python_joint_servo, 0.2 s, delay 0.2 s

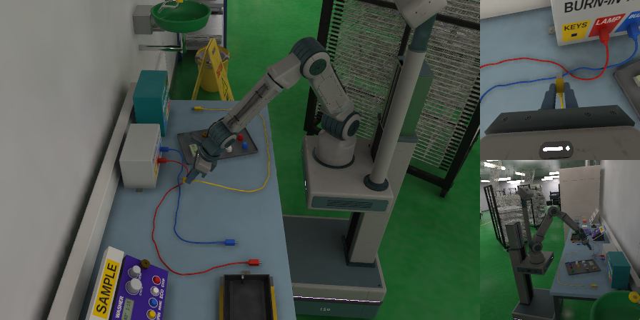R joints -44 30 -19 110 -21 16 50, 588 234 65, 51 -1 -86, -1 -100 0, 16. Torso joints 426. Base. Camera 386 1335 1052, 2 -78 -63, -100 -5 3
arm.servo_j([-0.776, 0.520, -0.330, 1.912, -0.368, 0.285, 0.865])
arm.gripper.move(0.016)
torso.move(0.426)
base.move(0.000, 0.000, 0.000)

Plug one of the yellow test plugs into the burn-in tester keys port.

arm.servo_j([-0.478, 0.552, -0.132, 1.796, -0.314, 0.296, 0.593])
arm.gripper.move(0.000)
